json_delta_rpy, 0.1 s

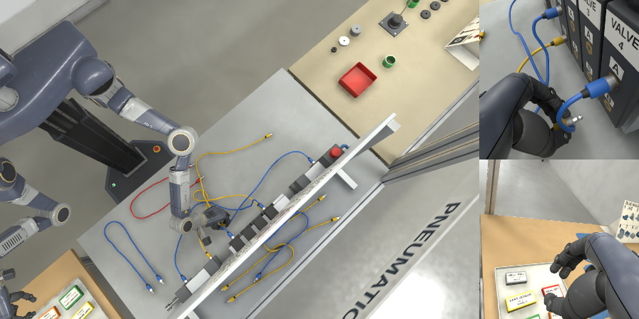R 414 -455 1101, 32 8 -94, 77 -60 21, 27, tips 15 26 124, 24 68 126, 6 68 125, -10 41 66, -22 39 60. L 642 191 912, 39 -7 -92, -1 -100 7, 9, tips 14 -35 124, 24 -58 125, 7 -59 125, -10 -43 56, -22 -42 51. Base. Camera 706 226 2173, -17 16 -97, 68 73 0

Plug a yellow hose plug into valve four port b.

{"left": {"position": {"x": 5.4, "y": 1.8, "z": -0.4}, "grip": 0.00}}
